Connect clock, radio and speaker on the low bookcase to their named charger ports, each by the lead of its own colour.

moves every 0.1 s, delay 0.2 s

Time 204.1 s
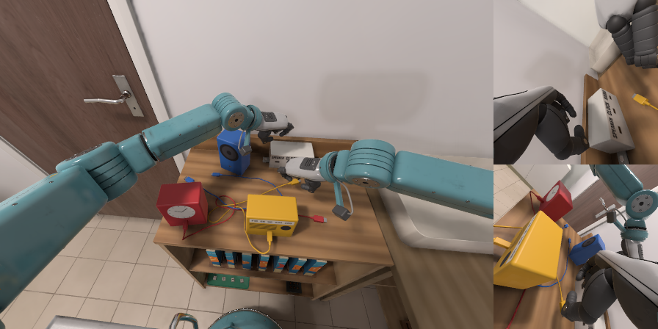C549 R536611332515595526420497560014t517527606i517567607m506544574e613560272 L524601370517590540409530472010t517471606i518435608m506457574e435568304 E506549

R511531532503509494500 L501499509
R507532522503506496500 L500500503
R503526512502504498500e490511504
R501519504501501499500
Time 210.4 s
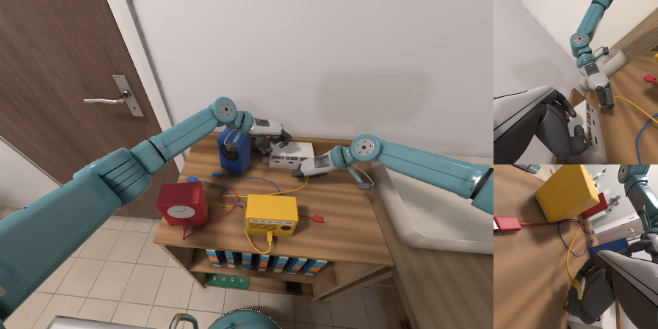C549 R550629349501593537400500501006t518532606i519561608m506545563e608560276 L524609360534594506407534484010t517471606i518435608m506457574e439571303 E506549

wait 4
R501500505500501500500
R501500510501502501500
R501500513502503501500
R501500512502503501500
R501500509
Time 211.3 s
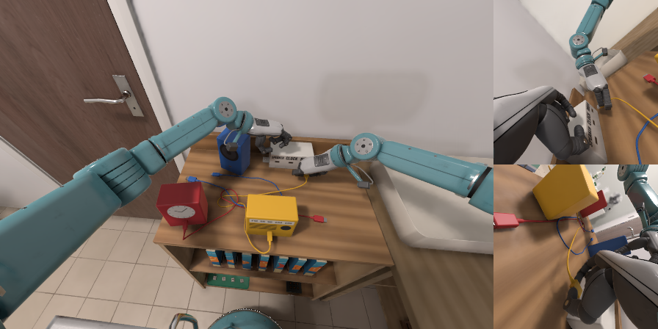C549 R550629351501592538400500503006t518532606i519561608m506545563e607561277 L524609360534594506407534484010t517471606i518435608m506457574e439571303 E506549

R500501506
R500500505
R500500505
R501500505
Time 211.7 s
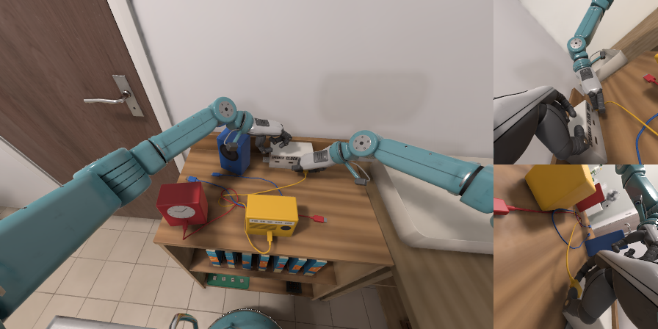C549 R550629355501592539400499505006t518532606i519561608m506545563e605562278 L524609360534594506407534484010t517471606i518435608m506457574e439571303 E506549

R501500505
Rt501510495i501490495
Rt501512494i502488493
Rt501514493i502486492
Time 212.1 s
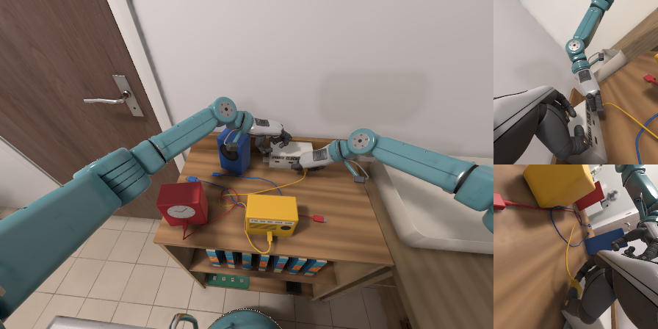C549 R550629357501592539400499505006t519532606i518561608m506545563e604562279 L524609360534594506407534484010t517471606i518435608m506457574e439572303 E506549

Rt501517491i503484490
Rt502519489i504482489
Rt502521488i504480487
Ri503480487
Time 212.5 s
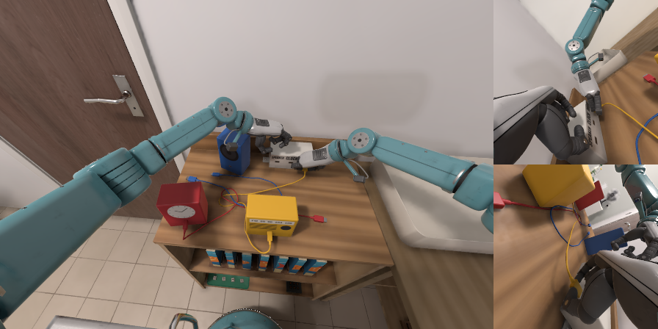C549 R551629357501592539400499505006t519532606i519561608m506545563e604562279 L524609360534594506407534484010t517471606i518435608m506457574e439572303 E506549

Rt502522487i504478487
hold
hold
hold
